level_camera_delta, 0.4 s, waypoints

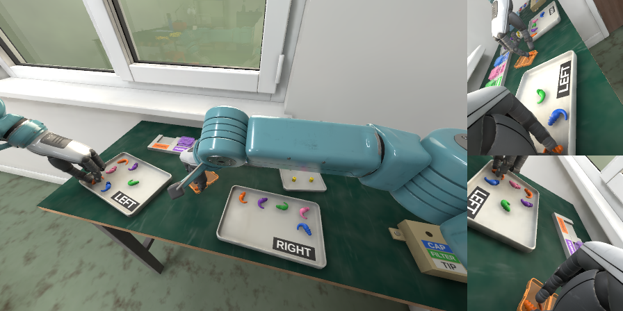R -89 332 260, 0 100 0, -61 0 79, 4, tips 15 33 124, 16 61 125, 7 43 67. L -371 338 279, 0 100 0, -99 0 -13, 0, tips 15 -36 124, 16 -56 125, 6 -44 72. Base. Camera 357, 0 67 74, 100 0 0

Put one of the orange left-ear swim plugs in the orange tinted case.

R503479504498500502501t500499500i499501500m500500506 L506481500t501494498i501505499m500500497
